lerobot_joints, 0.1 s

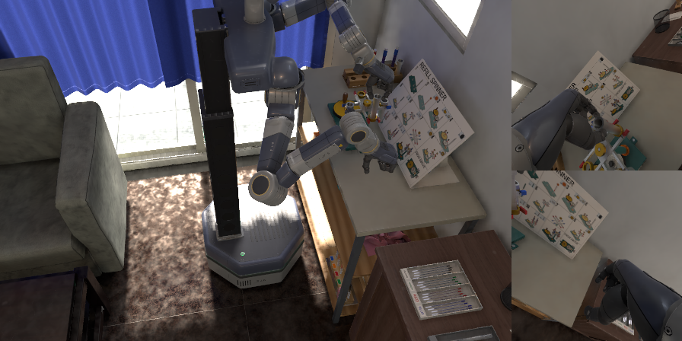R joints 107 64 -61 118 77 -89 1, 343 -423 1042, 0 0 -100, 100 0 0, 33, tips 15 14 124, 15 79 125, 7 44 74, -10 40 66, -22 40 60. L joints -5 105 -87 89 67 -83 75, 436 -146 1092, 3 0 -100, -94 35 -2, 13, tips 15 -27 124, 15 -65 126, 7 -45 62, -10 -42 56, -22 -42 51. Torso joints 590. Base. Camera -170 -1250 2069, 10 65 -75, 99 -17 -2
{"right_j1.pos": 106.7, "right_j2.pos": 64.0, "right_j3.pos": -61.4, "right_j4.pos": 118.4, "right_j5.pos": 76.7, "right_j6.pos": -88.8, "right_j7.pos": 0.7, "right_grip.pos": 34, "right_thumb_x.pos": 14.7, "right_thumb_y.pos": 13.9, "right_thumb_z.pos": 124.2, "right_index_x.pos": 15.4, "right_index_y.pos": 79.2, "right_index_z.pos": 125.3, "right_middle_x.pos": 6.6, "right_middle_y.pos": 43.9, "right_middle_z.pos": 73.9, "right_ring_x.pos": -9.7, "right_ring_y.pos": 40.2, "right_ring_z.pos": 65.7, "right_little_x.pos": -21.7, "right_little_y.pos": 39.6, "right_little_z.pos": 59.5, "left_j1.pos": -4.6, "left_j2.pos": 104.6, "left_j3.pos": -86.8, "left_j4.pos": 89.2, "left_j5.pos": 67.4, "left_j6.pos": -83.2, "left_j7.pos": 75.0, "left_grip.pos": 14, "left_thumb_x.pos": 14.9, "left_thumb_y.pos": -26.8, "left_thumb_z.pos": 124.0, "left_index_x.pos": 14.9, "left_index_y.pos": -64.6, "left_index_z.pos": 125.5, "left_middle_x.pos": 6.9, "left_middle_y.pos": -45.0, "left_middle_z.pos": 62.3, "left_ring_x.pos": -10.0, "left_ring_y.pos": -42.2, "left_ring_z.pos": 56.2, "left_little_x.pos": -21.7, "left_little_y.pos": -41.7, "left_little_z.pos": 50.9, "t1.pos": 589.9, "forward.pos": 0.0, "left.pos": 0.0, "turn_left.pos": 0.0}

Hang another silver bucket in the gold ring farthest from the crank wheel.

{"right_j1.pos": 106.7, "right_j2.pos": 64.0, "right_j3.pos": -61.4, "right_j4.pos": 118.4, "right_j5.pos": 76.7, "right_j6.pos": -88.8, "right_j7.pos": 0.8, "right_grip.pos": 34, "right_thumb_x.pos": 14.8, "right_thumb_y.pos": 13.9, "right_thumb_z.pos": 124.2, "right_index_x.pos": 15.4, "right_index_y.pos": 78.7, "right_index_z.pos": 125.3, "right_middle_x.pos": 6.6, "right_middle_y.pos": 43.7, "right_middle_z.pos": 73.6, "right_ring_x.pos": -9.8, "right_ring_y.pos": 40.4, "right_ring_z.pos": 65.1, "right_little_x.pos": -21.6, "right_little_y.pos": 39.6, "right_little_z.pos": 59.6, "left_j1.pos": -4.6, "left_j2.pos": 102.6, "left_j3.pos": -88.3, "left_j4.pos": 90.0, "left_j5.pos": 65.3, "left_j6.pos": -82.1, "left_j7.pos": 76.3, "left_grip.pos": 0, "left_thumb_x.pos": 17.0, "left_thumb_y.pos": -46.5, "left_thumb_z.pos": 118.1, "left_index_x.pos": 18.0, "left_index_y.pos": -44.7, "left_index_z.pos": 119.0, "left_middle_x.pos": 6.9, "left_middle_y.pos": -45.0, "left_middle_z.pos": 62.3, "left_ring_x.pos": -10.1, "left_ring_y.pos": -42.4, "left_ring_z.pos": 55.9, "left_little_x.pos": -21.4, "left_little_y.pos": -41.8, "left_little_z.pos": 51.6, "t1.pos": 589.9, "forward.pos": -0.2, "left.pos": -0.1, "turn_left.pos": 0.0}
